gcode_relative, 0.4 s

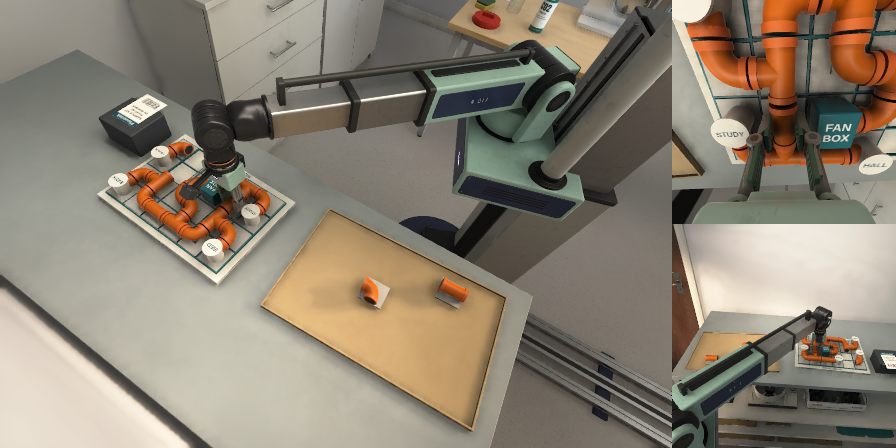R 663 405 44, 0 0 -100, 94 -33 0, 26. Base. Camera 361 837 711, 6 -56 -83, -96 -25 10

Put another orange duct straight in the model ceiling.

G91 G1 X0.0 Y0.0 Z-3.4 A-0.1 B-0.1 C0.0 S41.2
